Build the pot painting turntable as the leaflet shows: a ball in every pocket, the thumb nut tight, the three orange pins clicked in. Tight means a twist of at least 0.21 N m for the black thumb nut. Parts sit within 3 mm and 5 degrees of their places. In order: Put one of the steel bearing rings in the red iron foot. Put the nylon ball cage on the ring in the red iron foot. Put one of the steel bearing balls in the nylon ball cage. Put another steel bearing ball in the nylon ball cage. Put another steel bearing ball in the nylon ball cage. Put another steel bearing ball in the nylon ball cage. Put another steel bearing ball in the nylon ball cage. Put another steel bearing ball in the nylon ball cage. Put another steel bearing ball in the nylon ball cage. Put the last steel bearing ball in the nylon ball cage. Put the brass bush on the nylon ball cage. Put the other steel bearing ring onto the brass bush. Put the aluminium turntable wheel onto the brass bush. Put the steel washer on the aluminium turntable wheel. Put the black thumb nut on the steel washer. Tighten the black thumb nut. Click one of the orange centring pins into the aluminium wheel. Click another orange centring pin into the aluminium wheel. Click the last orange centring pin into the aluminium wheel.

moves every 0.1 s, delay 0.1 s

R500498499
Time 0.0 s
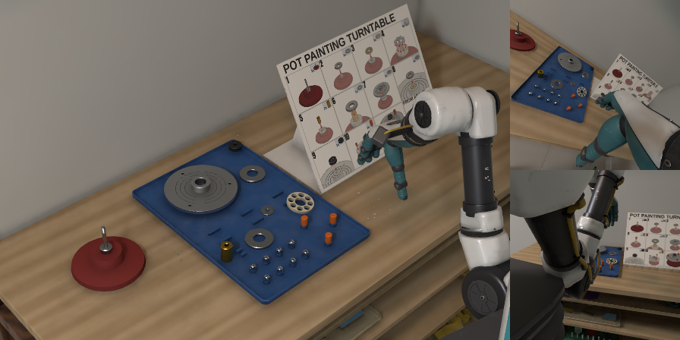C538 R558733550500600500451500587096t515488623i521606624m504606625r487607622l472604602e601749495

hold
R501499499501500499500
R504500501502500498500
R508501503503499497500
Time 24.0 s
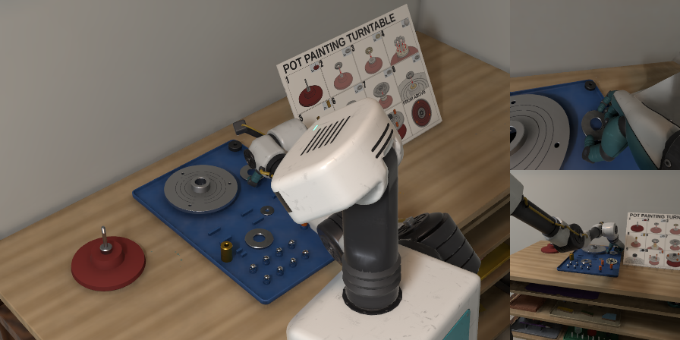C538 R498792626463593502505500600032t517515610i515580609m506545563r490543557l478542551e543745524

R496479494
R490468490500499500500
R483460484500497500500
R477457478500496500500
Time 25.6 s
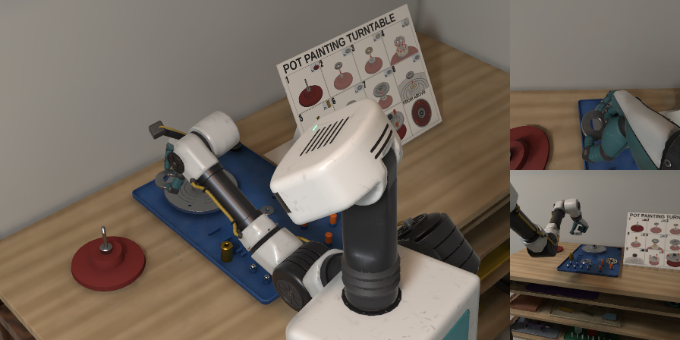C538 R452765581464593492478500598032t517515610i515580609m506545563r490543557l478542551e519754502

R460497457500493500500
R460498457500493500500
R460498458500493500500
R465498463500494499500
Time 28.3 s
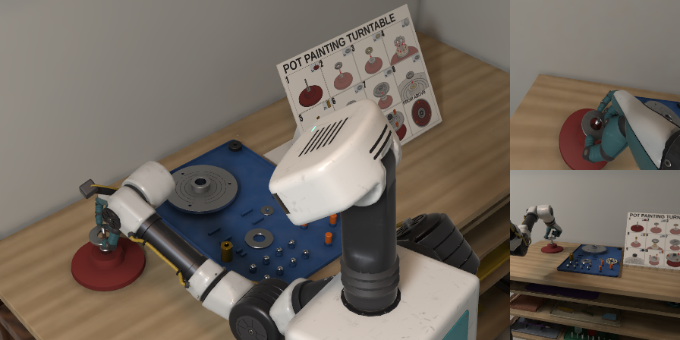C538 R427779555468594486464501593032t517515610i515581609m506545563r490543556l478542551e507754484

R500519499
R501515499
R500507499
Rt499526488i505473490
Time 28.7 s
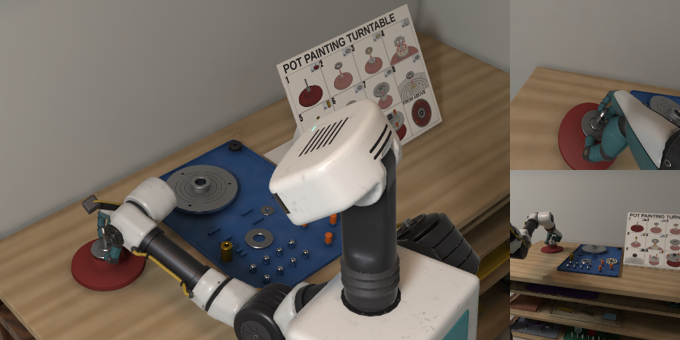C538 R427784555468594486464501593032t517515610i515581609m506545563r490543556l478542551e508756483

hold
hold
Rt499513496i501485496
Rt501499500i499499499
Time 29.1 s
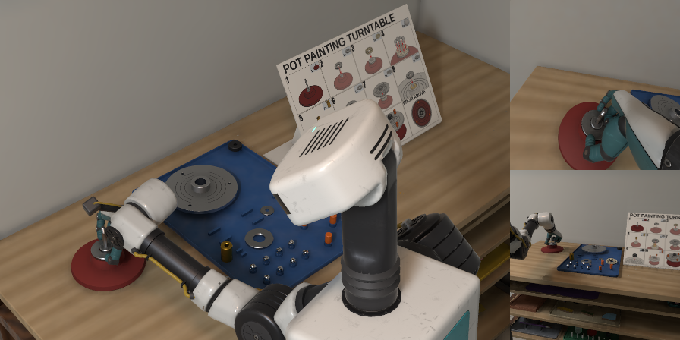C538 R427784554468594486464501593032t516516610i517581610m506545563r490543556l478542551e508756483

Rt501497504i499502503
Rt500498504i499502504
hold
hold
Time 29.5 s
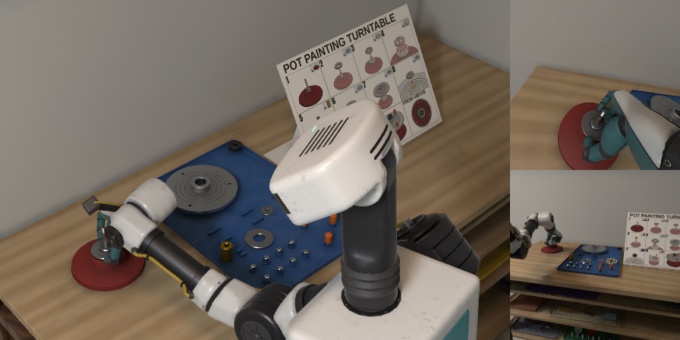C538 R427784555468594486464501593036t517513614i515584614m506545563r490543556l478542551e508755484

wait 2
R500492498t499500501
R500480499
R503464500t500500501
R508451501t500499499i500500501m500499505r500499504l500500502
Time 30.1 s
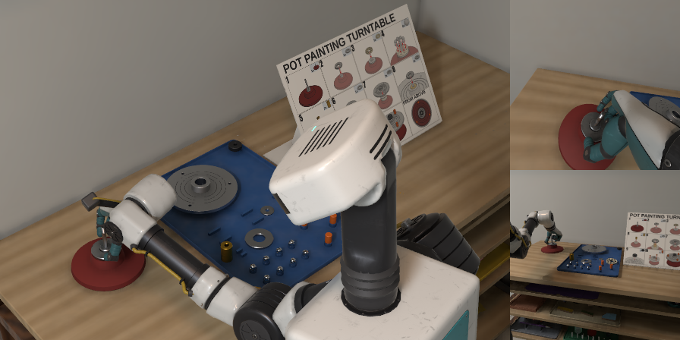C538 R427778555468594487464501593036t516513615i515583614m506545563r490543556l478542551e507754484

R520451504t500498499m500499506l501498505
R534459510501500501500t499498499i500500501m500500506r500498507l500499503
R548474515502501502500m500500506l501498505
R554489517502501502500t499499500m500500506r500501503
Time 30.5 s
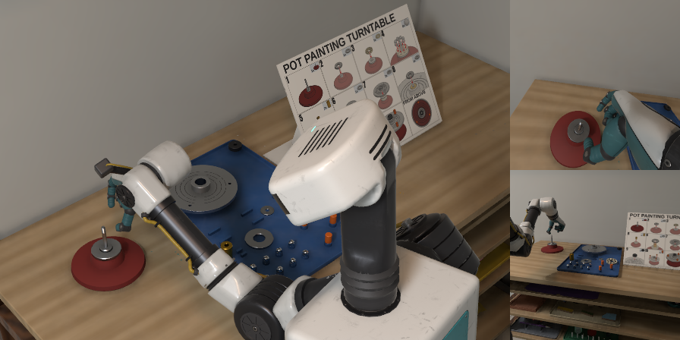C538 R439762559466593488465499594037t515511614i515584615m506544569r490541563l478540555e511756488

R557499517501501502500r500500502l501499504
R557503517501501502500r500500502
R558503517501502502500
R558503517501502502500r500499501
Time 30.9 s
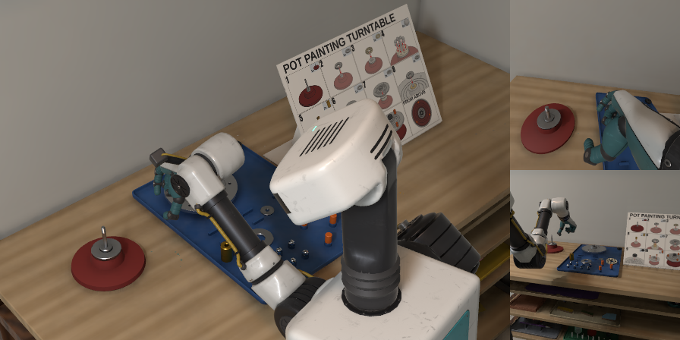C538 R461763566463592491467496594038t515511614i515583615m506544574r490541565l479539559e530764496

R558503517501501502500
R558503518502501502500
R558503518502501502500
R557505519501501502500
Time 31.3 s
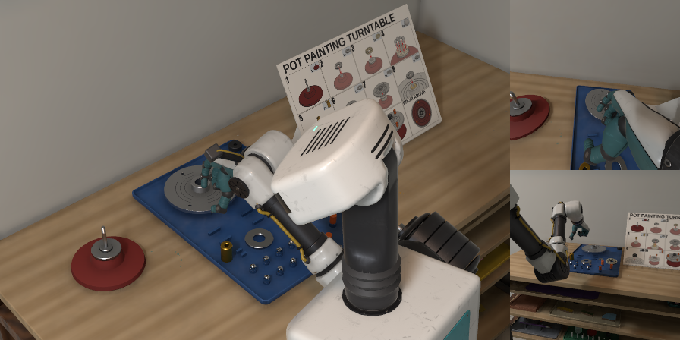C538 R486765574460592494469493595038t515511614i515583615m506544574r490540566l479539559e561765506

R555507521501501502500
R553510525501502503500
R549512528502502503500
R547515532
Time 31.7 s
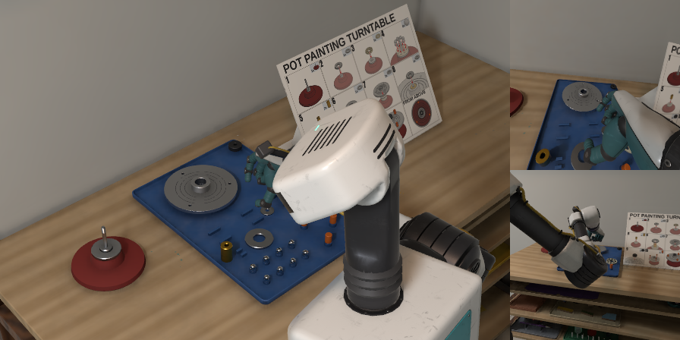C538 R506770585457590496471490595038t515511614i515583615m506544574r490540566l479539559e596748515

R544517533502501502500
R542518534502501503500
R536516530
R528512524501501502500
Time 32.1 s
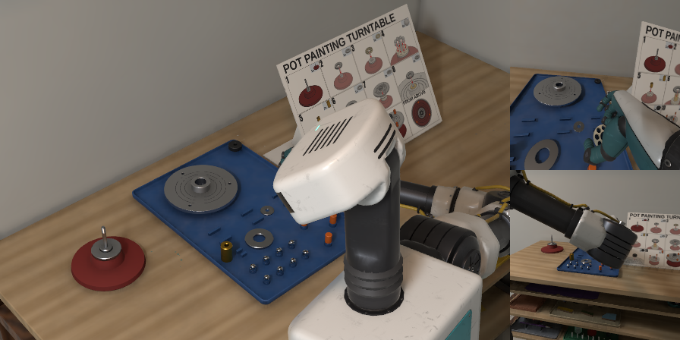C538 R520777597455589498472488595038t515511614i515583615m506544574r490540566l479539559e608731519

R518507515501501501500
R509502506
hold
hold
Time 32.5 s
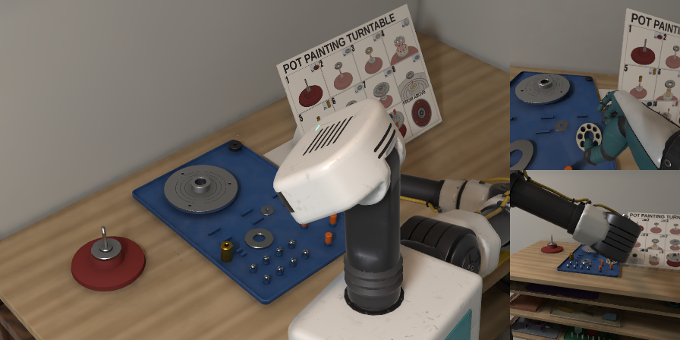C538 R525779601454589499473487595038t515511614i515583615m506544574r490540566l479539559e609729519

R500498498
hold
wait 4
R499509496500501501500
R498519494500502502500
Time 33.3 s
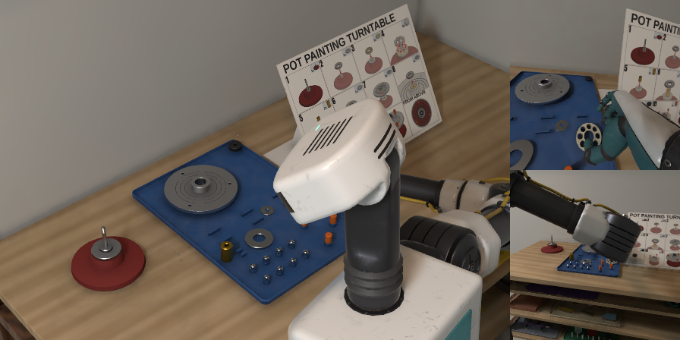C538 R525780601454589499473487595038t515511614i515583615m506544574r490540566l479539559e609731518

R498525494
R498522496
R498517497
R499513498
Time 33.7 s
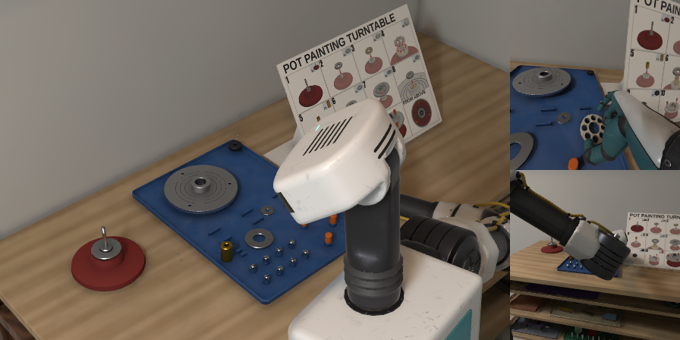C538 R524790599452588499475487596038t515511614i515583615m506544574r490540566l479539559e605742514

R500506499
hold
hold
hold
Rt500505494i501495493
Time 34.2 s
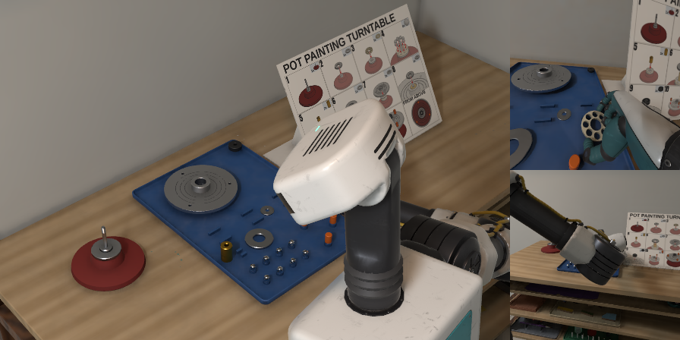C538 R524791599452588499475487596038t516511614i515584615m506544574r490540566l479539559e604743513

hold
Rt499502498i500499500
Rt499508503i501490503m500500499r500500499l500500499
Rt500518501i502479499m500500497r500500497l500500497
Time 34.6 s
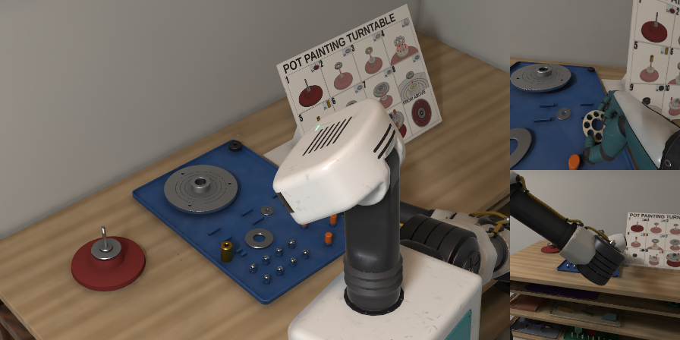C538 R524792600452588499475487596033t516514610i515581612m506544574r490540566l479539559e604744513

Rt500516500i502481497
Rt500517496i502482494m500500497r500500497
Rt500518495i503482494m500500497r500500497l501501498
Rt500519495i503481494m500500497l501501498
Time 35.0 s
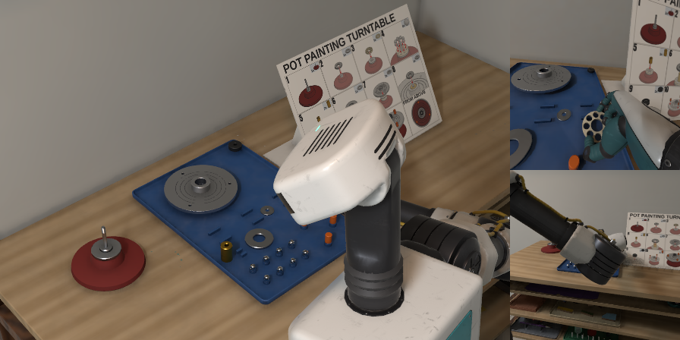C538 R524791600452588499475487596032t517515612i515579612m506544570r490540562l478539556e604743513

Rm500500497r500501497l501501498
Rt500521494i503481494m500500497l500501498
hold
R500499499t501517491i503485490m500501498r500501498l500501498
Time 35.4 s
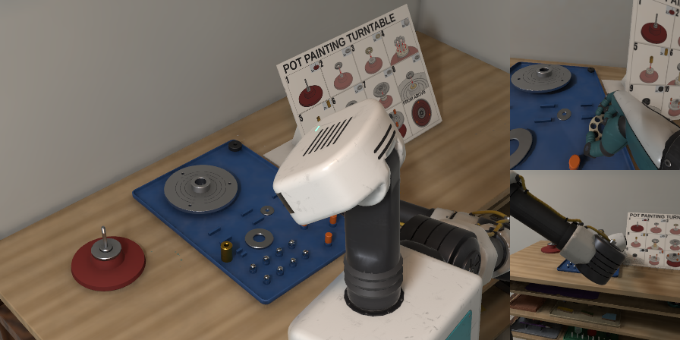C538 R524792599453588499475487596008t517530608i518562607m506544566r490541559l479541553e604744513

R501493499t501513491i502491493m500501498
R501484499t502513491i502491494
R501484499t501511494i501493498r500501499
Rt501510496i501492499m500500499
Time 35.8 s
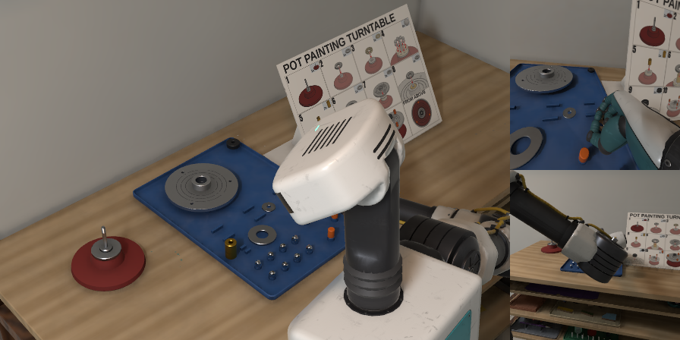C538 R524788599452588500475487596000t519542601i520554601m506545564r490542558l478542552e606740514

Rt501511495i502490497
Rt498492505i498505506m500499502r500500501l500499501
Rt498499503i499500504m500499511r500498509l500497508
Rt499500503i500499504
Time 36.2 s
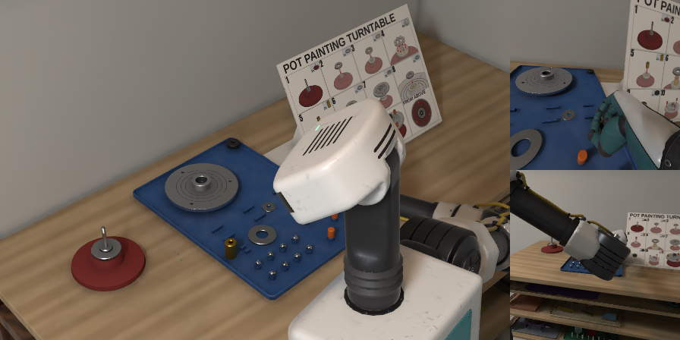C538 R524788599452588499475487596000t518539605i519555607m506543567r490541559l478540554e606740515

Ri500496501
Rt500503501
R501490499499500498500t499497503i499502502
R502480499497500496500t498485506i498516505
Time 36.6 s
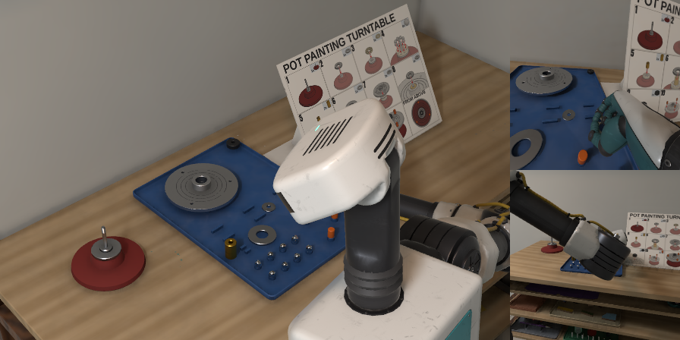C538 R524786600454589499475488596000t517540608i518555610m506544574r490540566l478539560e606739515

R504474500495500493500t497473507i497527506
R506475500492500490500i497526504
R505482500493500491500t498484501
Rt499492500
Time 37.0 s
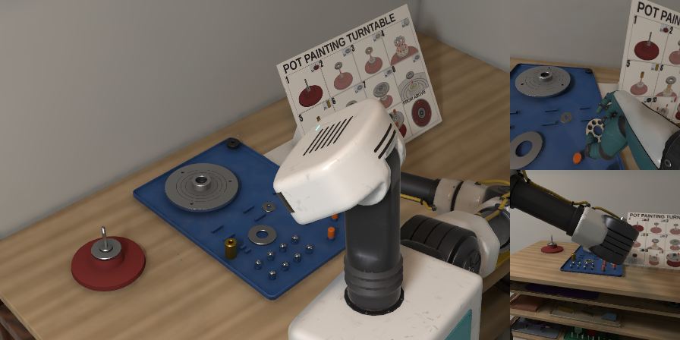C538 R526779600463592491474499597032t514515614i515581615m506544575r490540566l478539560e607730520

hold
hold
Rt501499500
hold
hold
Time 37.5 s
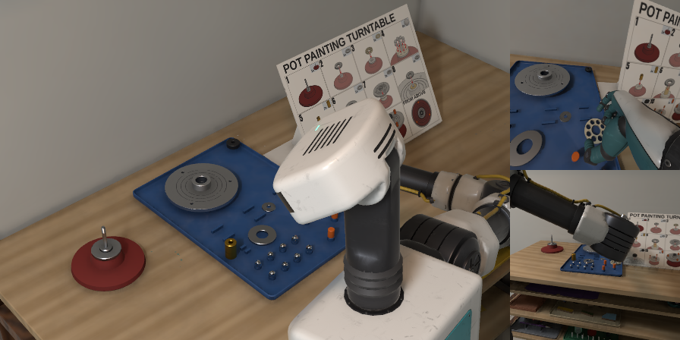C538 R526779600464593491474500597038t515510614i515583615m506544575r490540566l478539560e606730521

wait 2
R502500497496502494500t501497505i500505508
R502501494492504488500t497494510i500504510
R502502492490505484500t498494509
R502502492489504483500t501497505i500502503
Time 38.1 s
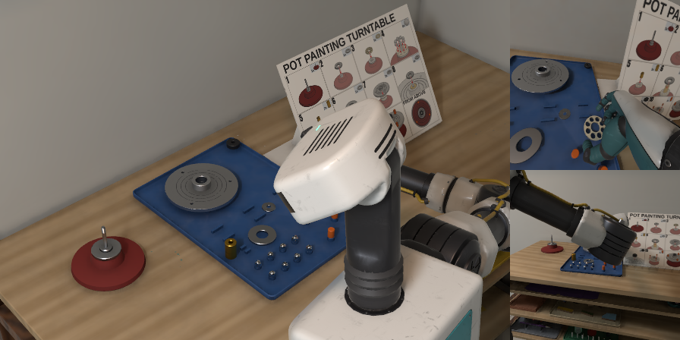C538 R527780598472595485478508597045t514506621i515588623m506544575r490540566l478539560e600737521

R503503492489504483500t503499501i500502501
R502503492489505483500
R503503492490505483500
R502502492491504485500t499499500
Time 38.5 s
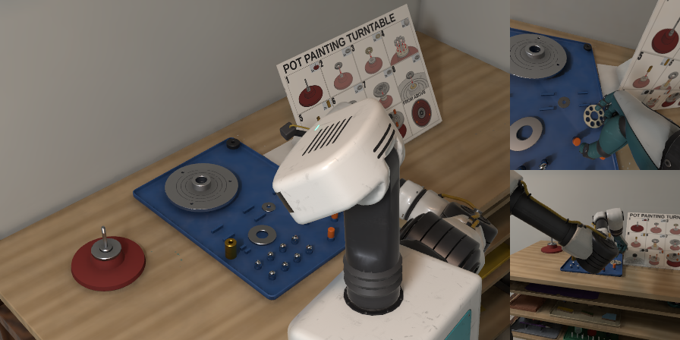C538 R529782595492596472488526596048t516504624i515590625m506544575r490540566l478539560e582747522

R501500494494502490500
hold
hold
hold
